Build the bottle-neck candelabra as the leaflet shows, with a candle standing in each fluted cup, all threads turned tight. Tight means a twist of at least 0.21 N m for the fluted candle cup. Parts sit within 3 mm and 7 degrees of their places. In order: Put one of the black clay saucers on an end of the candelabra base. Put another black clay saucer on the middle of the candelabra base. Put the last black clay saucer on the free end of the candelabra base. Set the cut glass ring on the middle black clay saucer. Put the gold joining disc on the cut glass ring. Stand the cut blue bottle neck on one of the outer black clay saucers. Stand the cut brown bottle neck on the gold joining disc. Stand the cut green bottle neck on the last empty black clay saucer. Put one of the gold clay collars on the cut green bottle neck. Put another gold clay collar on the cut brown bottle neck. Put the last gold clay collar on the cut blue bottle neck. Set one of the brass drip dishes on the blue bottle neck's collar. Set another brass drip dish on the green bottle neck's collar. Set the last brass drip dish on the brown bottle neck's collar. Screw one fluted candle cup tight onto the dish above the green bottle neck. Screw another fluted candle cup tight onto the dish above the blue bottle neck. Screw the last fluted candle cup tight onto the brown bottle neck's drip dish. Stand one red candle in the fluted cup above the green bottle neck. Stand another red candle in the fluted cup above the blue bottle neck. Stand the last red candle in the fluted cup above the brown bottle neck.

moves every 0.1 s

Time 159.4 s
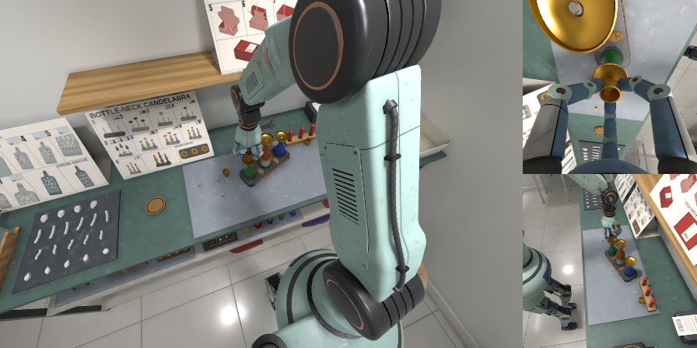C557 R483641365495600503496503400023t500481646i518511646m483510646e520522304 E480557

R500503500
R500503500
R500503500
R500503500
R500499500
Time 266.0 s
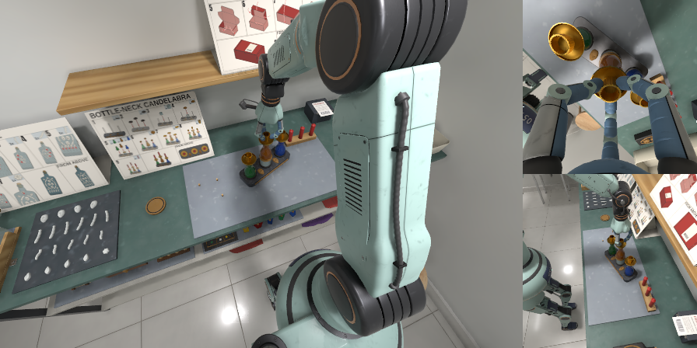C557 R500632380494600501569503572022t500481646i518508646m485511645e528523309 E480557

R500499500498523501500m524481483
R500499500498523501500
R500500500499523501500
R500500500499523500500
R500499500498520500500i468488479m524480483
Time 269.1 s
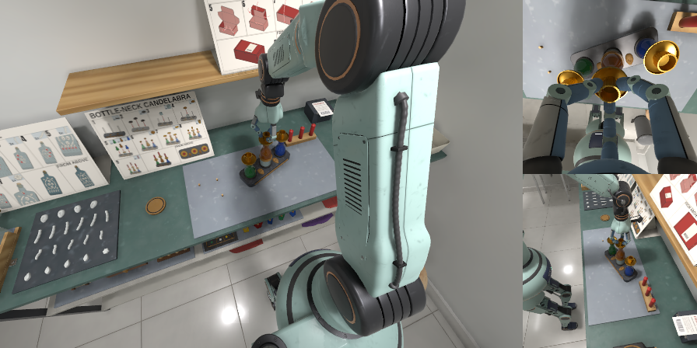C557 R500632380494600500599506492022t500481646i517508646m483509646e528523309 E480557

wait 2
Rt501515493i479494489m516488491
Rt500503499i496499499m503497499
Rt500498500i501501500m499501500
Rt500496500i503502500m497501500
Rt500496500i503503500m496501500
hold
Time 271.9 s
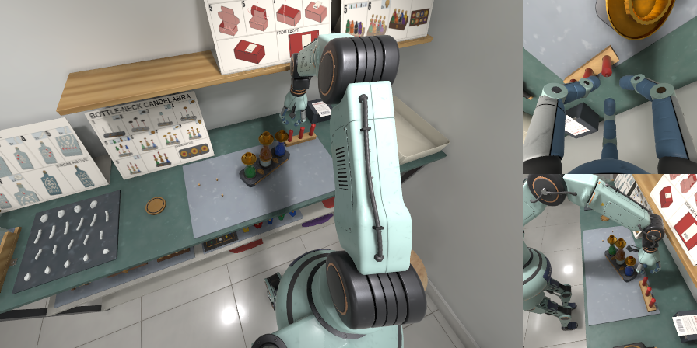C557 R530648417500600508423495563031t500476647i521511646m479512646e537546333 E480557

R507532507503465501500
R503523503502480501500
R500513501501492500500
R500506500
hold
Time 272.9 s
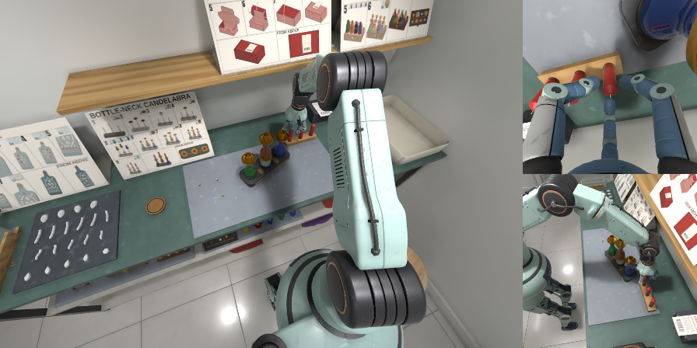C557 R531664418496599509409493540031t500476647i521511646m479512646e538553338 E480557

R500524499
R500516500t500505500i496498500
R500507500t500505500i496498500m504498500
Rt500505500i496498500
R500500500t500505500i496498500m504498500
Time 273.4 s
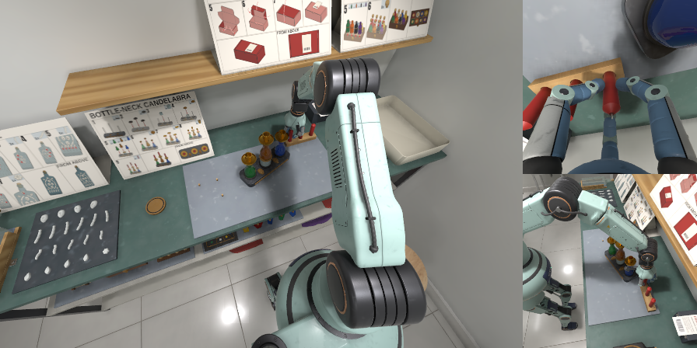C557 R531670418496599510409493540019t500484647i516509647m484509647e538557340 E480557

Rt500501500i499500500m501500500
Rt500505497i493496496m507496496
Rt500510494i487492492m513492492
Rt500513493i484490490m516490490
Rm515491492
hold
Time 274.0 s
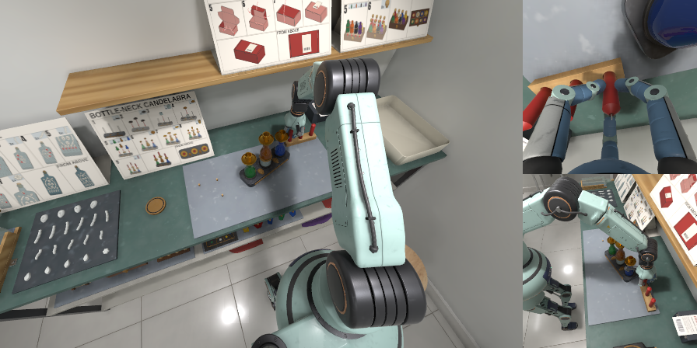C557 R531670418496599510409493540016t500485646i514508646m486508646e538557340 E480557

Ri485492492
R500499500
R500494500
R500487500
R499475499500499500500
R499463498
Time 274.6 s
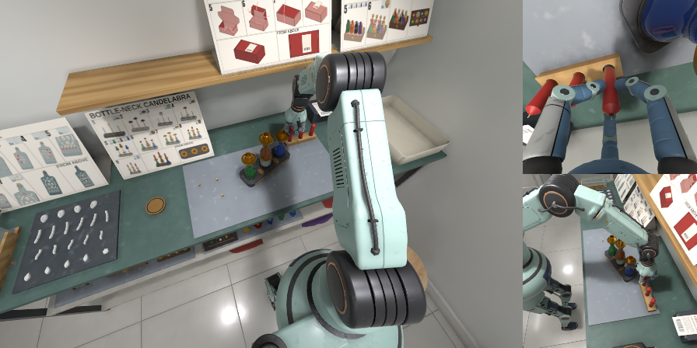C557 R531662417496599510408493539016t500485646i514508646m486508646e538554338 E480557

R496455495500497500500
R492452492500495500500
R487453488500492500500
R483455485500490500500
R479458481499490500500
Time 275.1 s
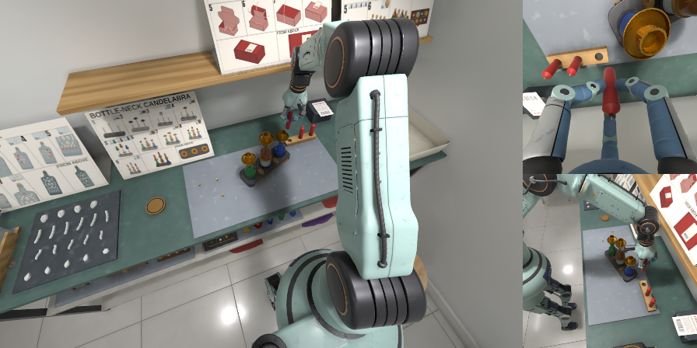C557 R524637411495599510404492527016t500485646i514508646m486508646e537538327 E480557

R477460477499490500500
R475463474499490500500
R475466472499489500500
R475469469500489500500
R474472466500490500500
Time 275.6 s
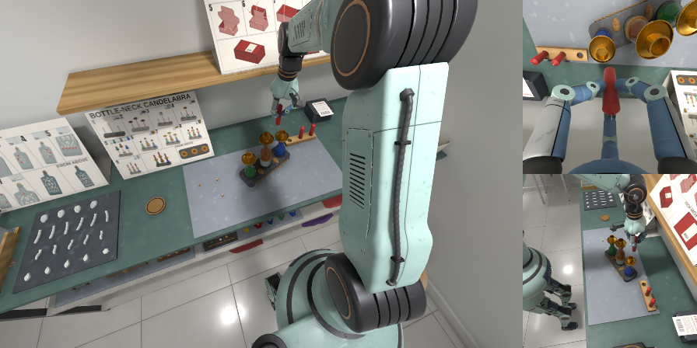C557 R511618396493599509401493508016t500485646i514508646m486508646e533524312 E480557

R473477463499490500500
R472483462499490500500
R470492462499490500500
R468500462499489500500
R468510464499489501500
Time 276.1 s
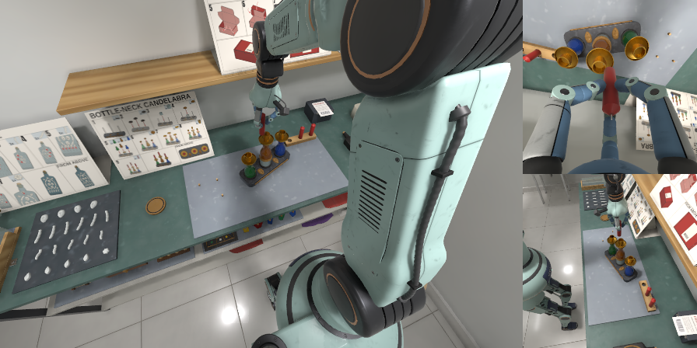C557 R495612375492599507401493488016t500485646i514508646m486508646e530515296 E480557

R469517467499490501500
R473523474499492500500
R479525482500495500500
R489521491
R497515496
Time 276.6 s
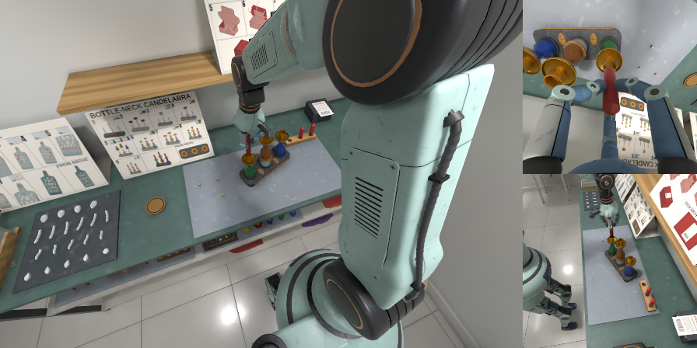C557 R484624364492599506403493478016t500485646i514508646m486508646e526515294 E480557

R500508499
hold
hold
hold
R500501500
R499503501
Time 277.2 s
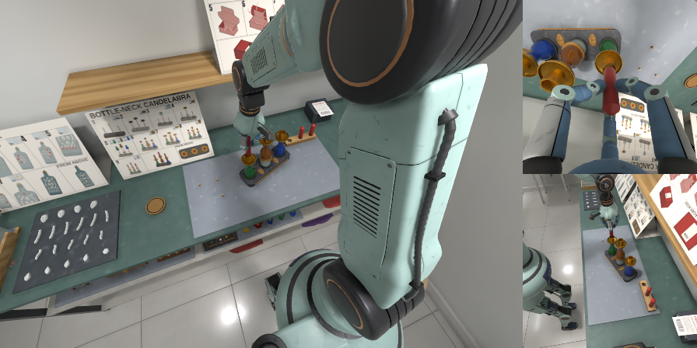C557 R484626364491599506403493478016t500485646i514508646m486508646e525515295 E480557

R499505502
R499505501
R500505500
R500505500500499500500
R500505500
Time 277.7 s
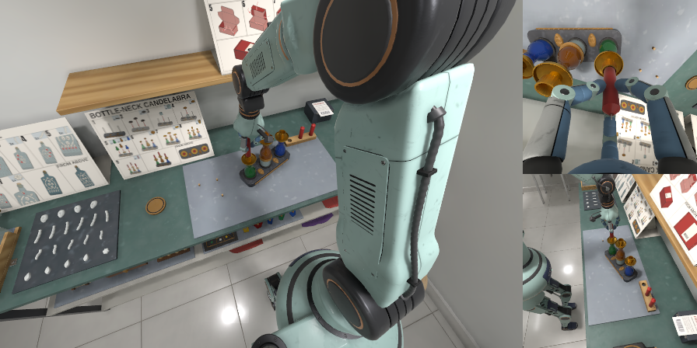C557 R483629364491599506403493477016t500485646i514508646m486508646e524516297 E480557

R500504500
R500504500
R500505500
R500505500
R500505500
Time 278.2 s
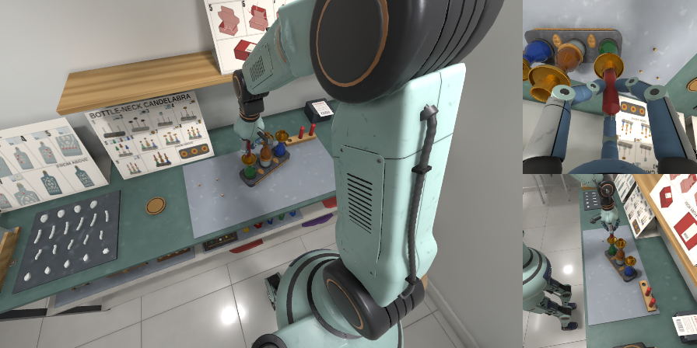C557 R483631364491599506403493477016t500485646i514508646m486508646e524517298 E480557

R500505500i485491491m516492491
R500505500
R500504500
R500503500
R500500500
hold
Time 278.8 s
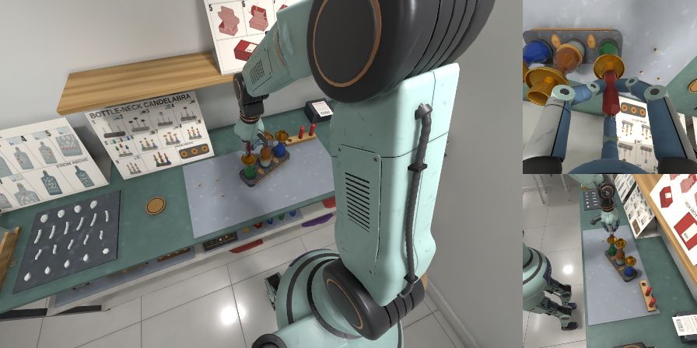C557 R483633364491599506403493477015t500485646i514508646m486508646e523518299 E480557

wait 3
R500500500
Rt500506497i492496496m508495496
Rt500501500i499500500m501500500
Rt500498500i502501500m498501500
Rt500496500i503502500m497502500
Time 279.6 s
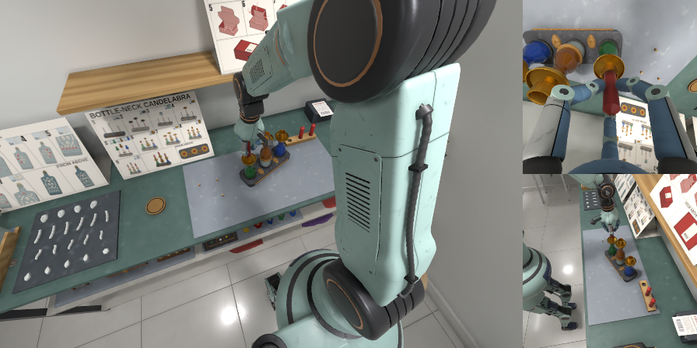C557 R483632364491599506403493477019t500484646i516509646m484510646e523518299 E480557

hold
Ri502501500
Rt500497500
Rm499500500
R500496500t500496500i503502500m497501500
R500490500
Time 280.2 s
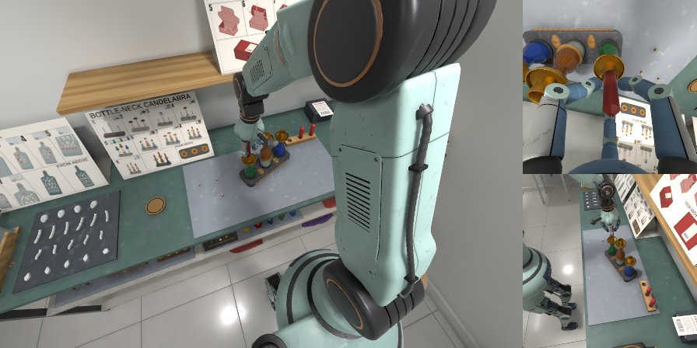C557 R483632364491599506403493477027t500479646i518511646m482511646e524518298 E480557

R502480501i502501501m498501501
R504469502
R508466505500502500500
R513472508500503500500
R520484512499504500500
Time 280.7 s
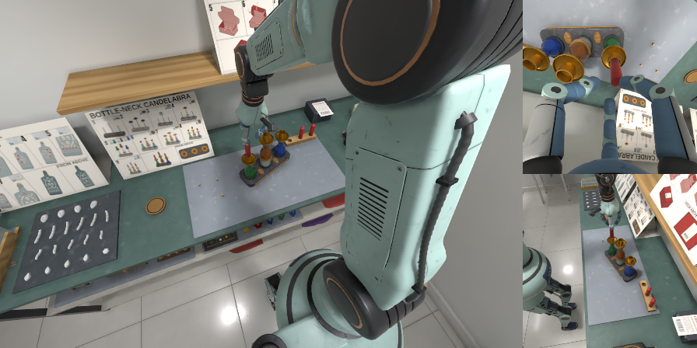C557 R487617367491599507402493479031t500477646i520512647m479512647e528514293 E480557

R527496517499506500500
R533507523500507499500
R537516527501508499500
R539520529501509499500
R539521531500509499500
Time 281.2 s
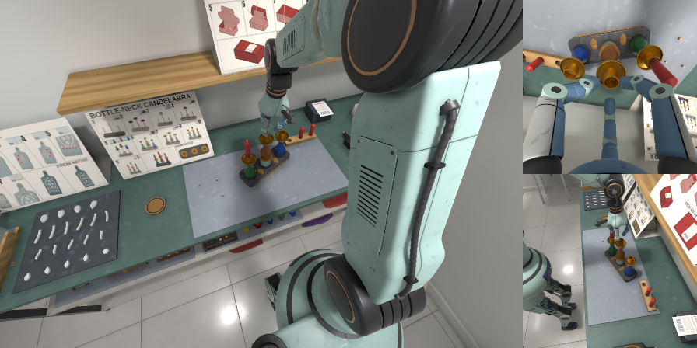C557 R505622380493599507400493493031t500477646i520512647m480512647e532517301 E480557

R537522533500509499500
R536523534501510499500
R534523534501510499500
R533524535501509500500
R532525536501509500500
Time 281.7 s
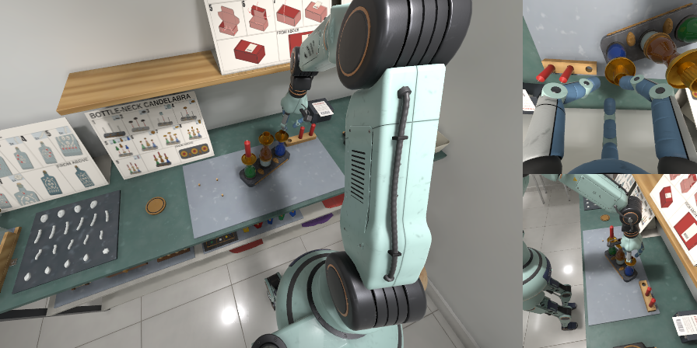C557 R525634398494600508401494511031t500477646i520512647m480512647e537528317 E480557

R531526536501508499500
R530527535501506499500
R529529535
R527529533501501500500
R523527528
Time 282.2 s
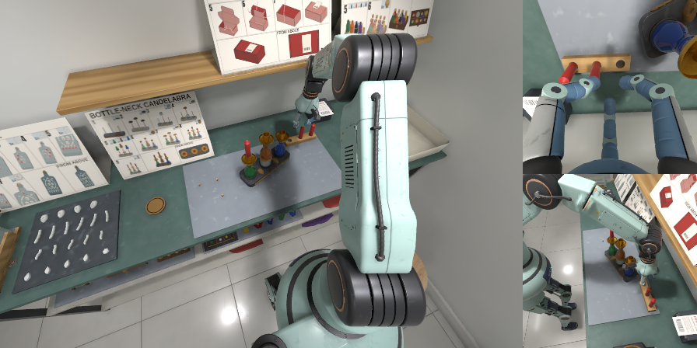C557 R541650417496600508402494519031t500477646i520512647m480512647e543547334 E480557

R515523520
R507516510
R502510504
hold
hold
